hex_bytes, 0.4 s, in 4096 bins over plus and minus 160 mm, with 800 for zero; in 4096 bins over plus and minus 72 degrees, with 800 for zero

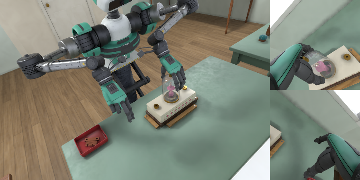R -128 490 460, -1 100 0, 57 1 -82, 96, tips 15 -12 123, 24 102 126, 6 106 126, -10 40 66, -22 39 60. L 90 502 605, 0 100 0, -57 0 82, 80, tips 15 1 124, 21 -93 125, 4 -93 126, -12 -88 122, -27 -90 109. Base. Camera 674, -11 64 76, 99 16 0

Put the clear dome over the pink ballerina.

8008008008008008000008008008008008008008008008008008008008008008007F97FF81A80080080053A7F080D800800800800800800800800800800800800800800800800
